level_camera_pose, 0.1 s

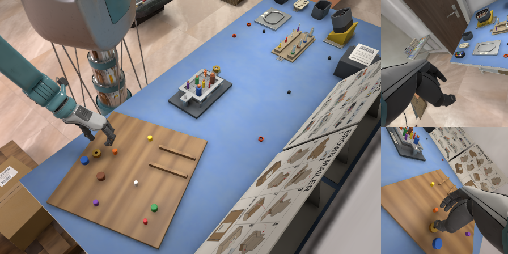R -271 780 588, 1 100 0, 98 -1 -22, 36, tips 15 22 124, 24 72 125, 6 72 125. L 102 610 1516, 0 100 0, -95 0 -31, 26, tips 15 -18 124, 15 -75 125, 7 -43 74. Base. Camera 858, 0 78 63, 100 0 0
R432695397501600500598499478036t500500500i500500500m500500500 L526653629500600500405500469026t500500500i500500500m500500500 B500500500

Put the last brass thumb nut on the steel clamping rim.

R428700394500600500598500479036 L526652629
